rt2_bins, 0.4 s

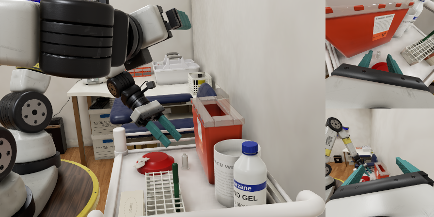R 464 -220 1306, 32 94 -7, 90 -29 33, 110. L 509 197 954, 59 -49 -64, -64 -77 -1, 50. Camera 448 -827 1341, 4 96 -27, 100 -6 -7

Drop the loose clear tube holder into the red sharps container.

0 128 128 128 128 128 128 0 148 113 94 128 129 128 154
